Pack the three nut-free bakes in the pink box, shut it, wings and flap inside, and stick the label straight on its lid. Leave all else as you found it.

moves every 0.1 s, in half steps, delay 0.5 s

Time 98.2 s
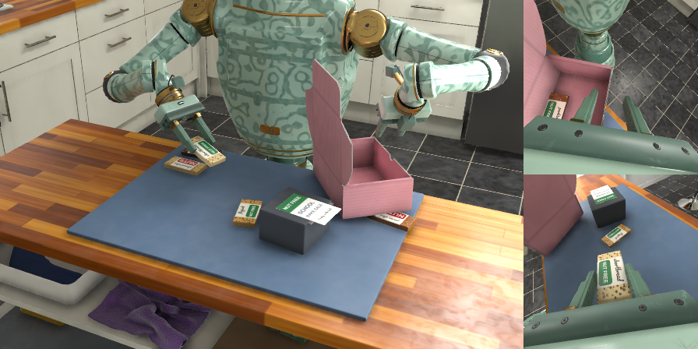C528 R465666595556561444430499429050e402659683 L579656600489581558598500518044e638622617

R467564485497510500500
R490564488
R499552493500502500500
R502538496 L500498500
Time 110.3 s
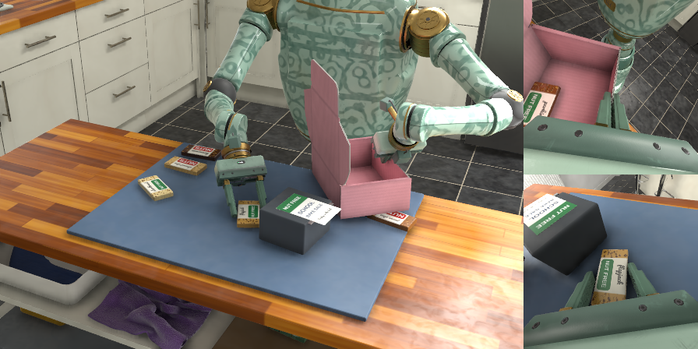C528 R495689559521562424403500474058e474660671 L578672597491574566598494520003e644639598

hold
R500500500500500500497
hold
R500500500500500500497
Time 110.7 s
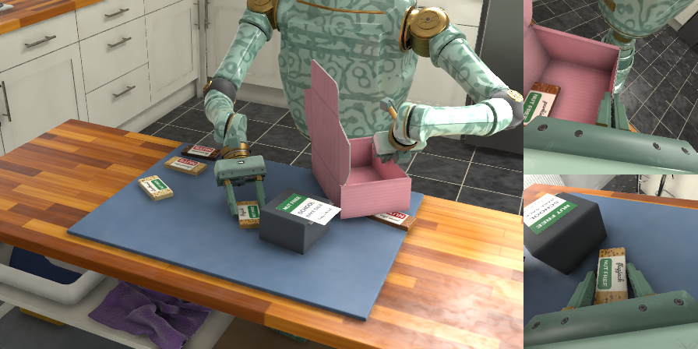C528 R495689559521562424404501473054e474660671 L578672597491574566598494520003e644639598

hold
hold
hold
hold
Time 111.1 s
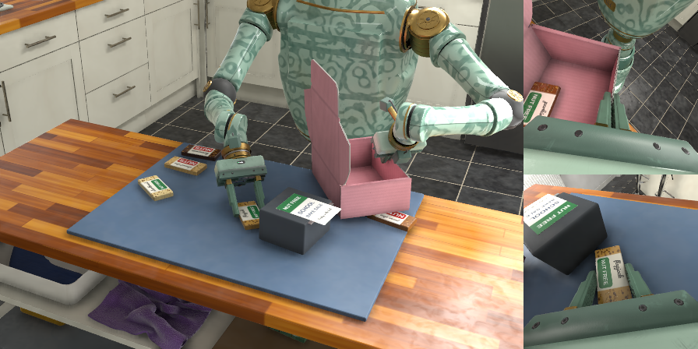C528 R495689559521561424404500473049e474660672 L578672597491574566598494520003e644639598

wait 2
R496474511
R492450522501498502497
R485430538500496500500
R476430553500490500500
R459440577500480500500
R443452595501468502500e418484571 L497498503
R433462608501464502500 L478496510499490498500
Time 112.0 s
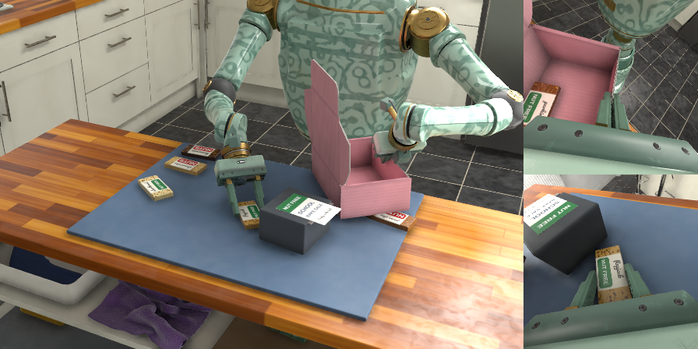C528 R495688559521561424404501474048e473660672 L578672597491574566598494520003e644640598

R431464609503462500500 L457494520500482500500
R433466611503460500500 L442496524498476501500
R431466612500460500500 L436496523498472501500
R431466612500462500500 L433496526500472503500
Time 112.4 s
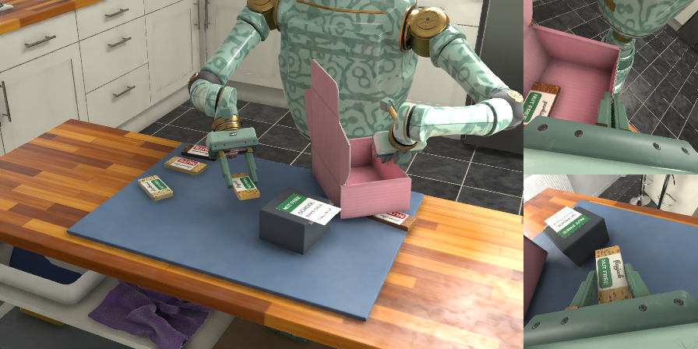C528 R490674570526562426406500467048e461657679 L578672597491574566598494520003e644639598

R431466612503462500500 L433498526501472504500
R433466608503462500500e466458560 L434500523502472506500
R437468600503464500500 L432502521502470506500
R450474579502472499500 L432504521502470506500e463550524
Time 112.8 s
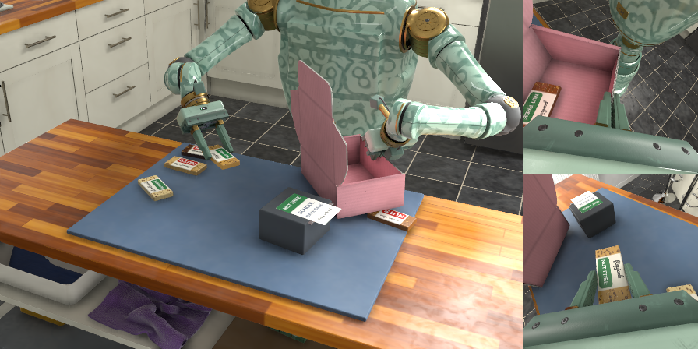C528 R476667592544563436418499443047e445652697 L570672600485575565595493530003e641644598

R466480556500480500500 L432504521502472506500e462548526
R483490529 L434504520501472507500e462544526
L434504520499472506500e462542526
L433502518499472506500e460538527
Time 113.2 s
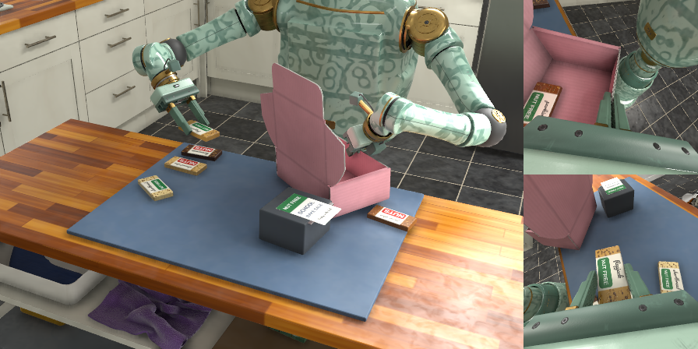C528 R461661615558564450435500424047e436643712 L556672605470574560587495549003e635653601

R501498502 L433500518499474506500e457534527
L434500517499474506500
L434500517501474504500
L433502516500474503500
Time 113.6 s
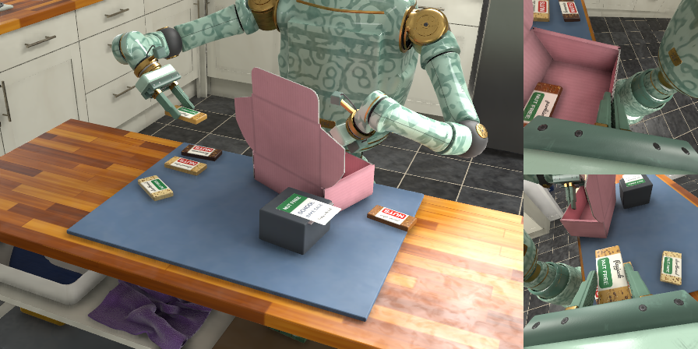C528 R454657628565564459447500415047e433638719 L542673609455572554575497567003e627663606

L434502514500476503500
L442502514501480502500
L453504512501484502500e472506507
L474502506500490503500e488502502
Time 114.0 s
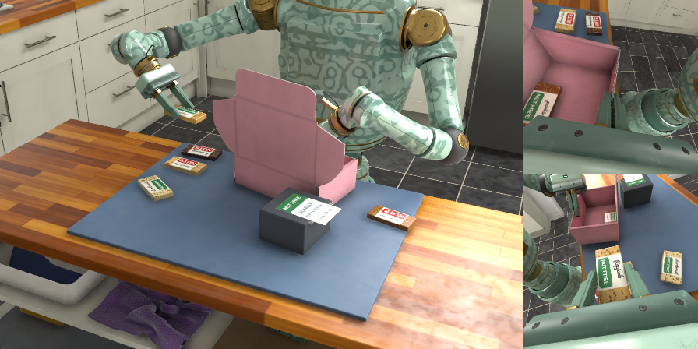C528 R453657628565564459447500415047e433638719 L527674612443571543560499580003e618670611

L493500503498496501500
hold
hold
L500500500500500500528
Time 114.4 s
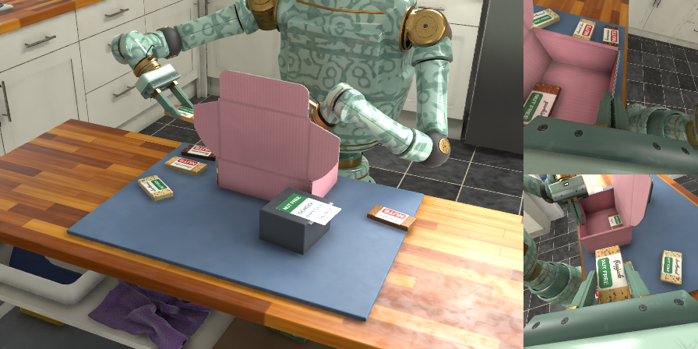C528 R453657628565564459447500415047e433638719 L514674615436570532544500590003e609674615

hold
hold
hold
L503496500
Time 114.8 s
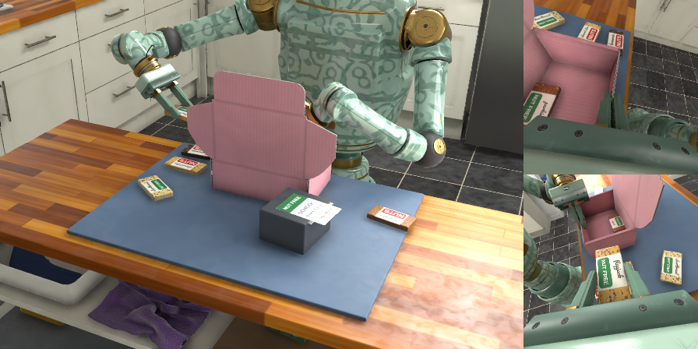C528 R454657628565564459447500415047e433638719 L510675616434570529540500592003e607674615

L509478498
L515454493
L524436488
R504498499 L536432484501502502506
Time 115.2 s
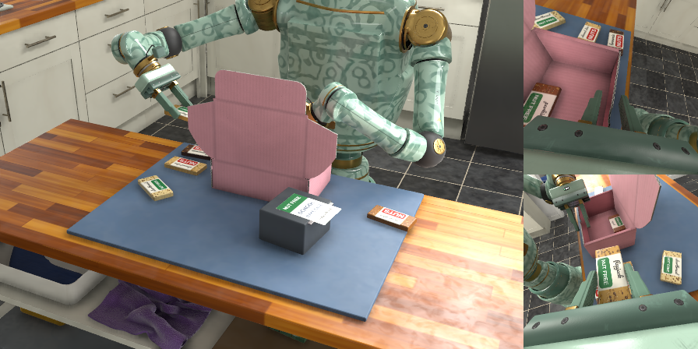C528 R453657628565564459447500415047e433638719 L510675616434570529540500592031e607674615

R525500490501496502500 L562450468501504502500e540476476
R551502480503492503500 L586474454501506502514e567482484
R579504467502490506500 L601490444501506502500e586484492
R597506461502488509500 L607496442501508502520e591482498
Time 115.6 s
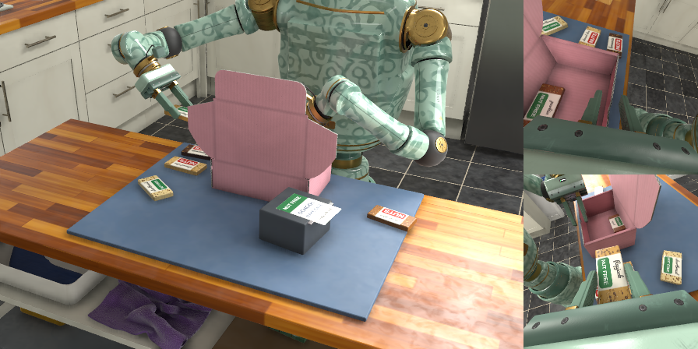C528 R453657628565564459447500415047e433638719 L512669615434570529540500592031e607672613

R603506458502486509500 L609498441500508500500e591476501
R604508460503486507500 L606502437500508500508e585472503
R603506458503486507500 L597510429501508502500
R603506458503486507500 L588518421503508503500
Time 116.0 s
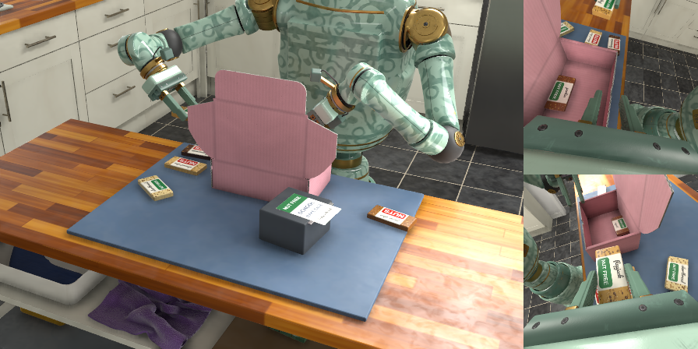C528 R460657625565566463450500413047e433638716 L526660607434569531542500591041e615667607

R603506458503486507500 L579528413504508505500
R597506461503486507500 L568536409504510505504e524468488
R577504468502490506500 L563540406504510505500e506468479
R554502477501494504500 L560540405502508506500e496464473
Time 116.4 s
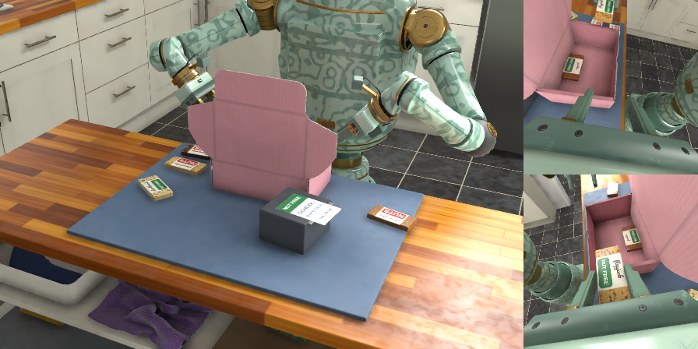C528 R482659616565570471459500409047e437641702 L548659595435568535547500588059e634662607

R528500490500496503500 L557536411502508506500e484460467
L550534419502508506500
L538528436
L526520456500504500500
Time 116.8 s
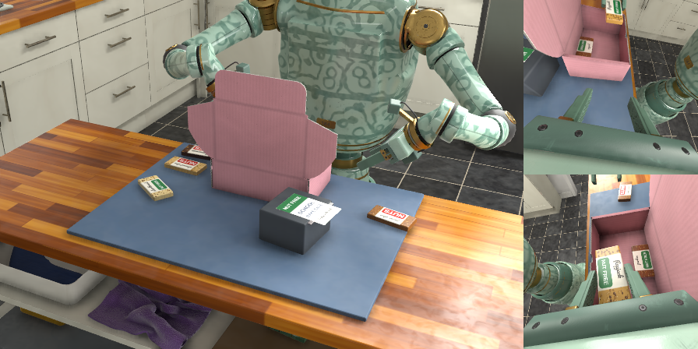C528 R503661607563575480469500405047e445641685 L564665576435564541553499585063e644655606

L514510479
hold
hold
hold
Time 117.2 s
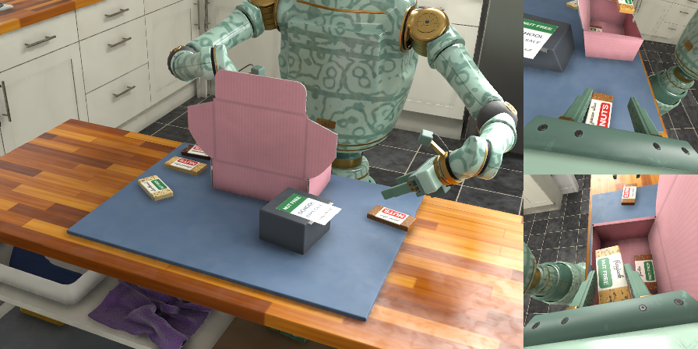C528 R508661605562576481471500404047e449640679 L576672558435560547558500581063e641647600

hold
hold
R509522495 L497510503
R518546488 L494522505500498500500
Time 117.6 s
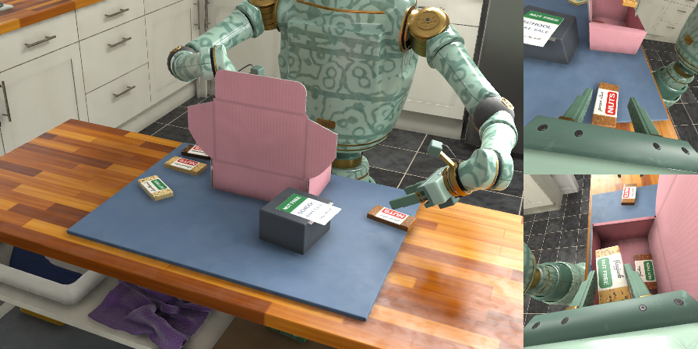C528 R508661605563576481471500404047e449640679 L579674554435560547559500581063e637643596

R528572480499502498500 L489534509500496500500
R531584478e535548492 L489538509
R527578483 L489536509500498500500
R518564491 L491532508500498500500
R509550495 L492526506
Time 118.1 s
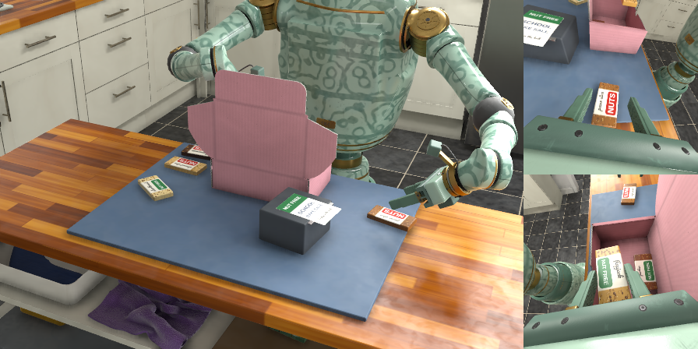C528 R508662604563576481471500404047e449641679 L578675554436560547559500581063e637643596

R506540498 L495520504
R504522499
R503508500 L500504503
hold
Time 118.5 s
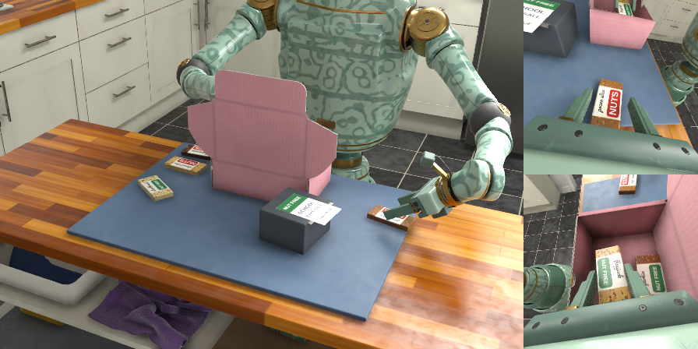C528 R514679600563575481471500404047e456649678 L576683555435560546558500582063e636648598

R498500501501500502512 L501498502500500500497
hold
R500498500500500500500 L500498500500500500497
hold
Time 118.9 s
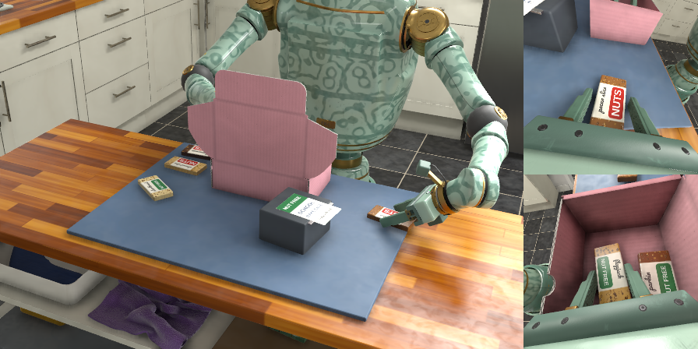C528 R516687599563575480471500404048e458653678 L575687556434560546557500582063e635649599

L500500503500500500497
hold
L501498502500500500497
L500498500
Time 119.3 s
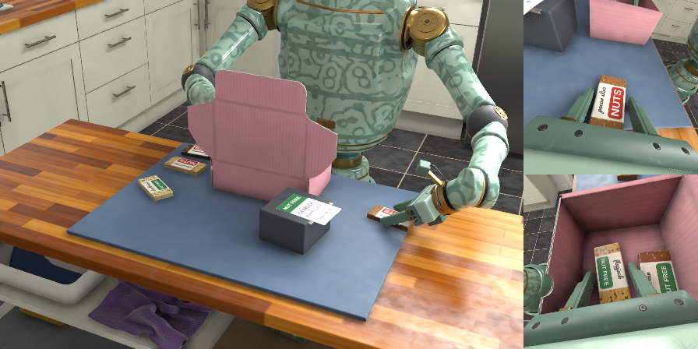C528 R516688599563576481470500404060e458653678 L575687556434560546557500582060e636649599

L500498500500500500497
hold
hold
hold
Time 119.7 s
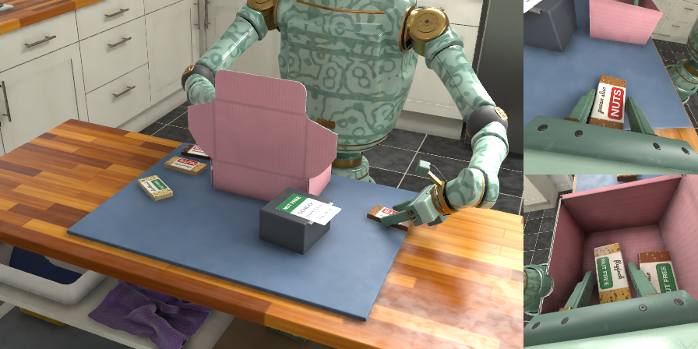C528 R516687599563575481470500404060e458653678 L575687556434560546557500582054e636650599

R495474504 L492486509500496500500
R491444508 L484474521500490500500
R478414518 L472478535500484500500e530538537
R463400527 L465492543500480500500
R440404538499504498500 L472510535501484502500
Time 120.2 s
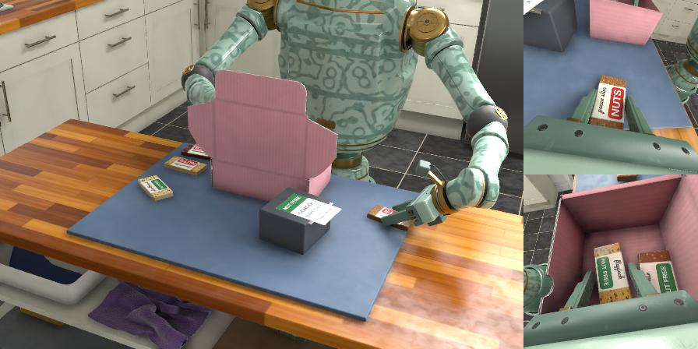C528 R516687599563575481470500404060e458653678 L575687556434560546557500582050e635649599

R420420544499508496500e449472551 L485520520501490502514
R402452548499512493500 L493516508
R390478548498516491500 L498502501
R381494550495518491500 L506474498
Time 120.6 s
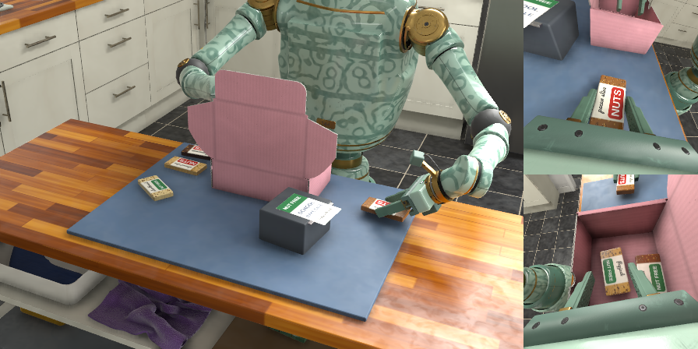C528 R512675601563575480470500405060e455648678 L570684561431560540550500587050e640653603

R380498548495518491500 L513446494
R381498547497518490500 L521416491
R381500540497520490500 L524402488
R381510511495526491500 L520414489e511466481
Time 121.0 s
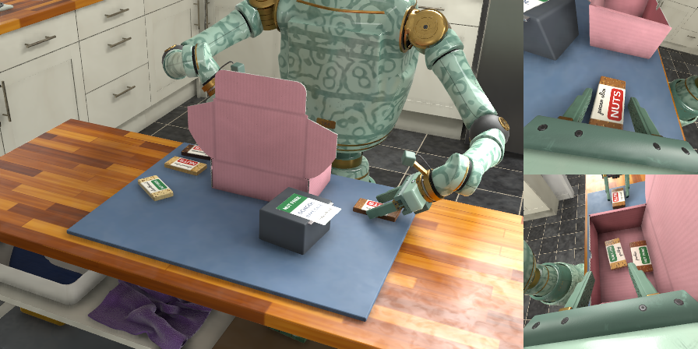C528 R495661610563573475464500407060e444642688 L567687565428560536544500590064e642659609

R384524478492534491500 L515440493e503478487
R403538437494540492500 L507470497500502500500
R423544408494542492500
R442546393493540495500e530534429
